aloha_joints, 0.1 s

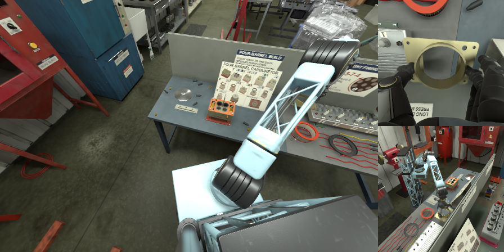R joints 52 53 -20 61 17 68 -131, 482 -756 971, 1 0 -100, 49 87 0, 111, tips 0 -70 176, 30 94 176, 0 65 178, -30 102 174. Torso joints 475. Base. Camera 9 187 1614, 54 -12 -83, -22 -98 0
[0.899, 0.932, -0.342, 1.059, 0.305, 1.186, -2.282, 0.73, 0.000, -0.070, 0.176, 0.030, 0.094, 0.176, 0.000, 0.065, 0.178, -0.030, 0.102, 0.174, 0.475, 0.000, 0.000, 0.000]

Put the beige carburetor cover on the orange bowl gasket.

[0.861, 0.814, -0.349, 1.200, 0.281, 1.173, -2.276, 0.63, 0.000, -0.048, 0.177, 0.030, 0.094, 0.176, 0.000, 0.032, 0.176, -0.030, 0.109, 0.169, 0.475, 0.000, 0.000, 0.000]
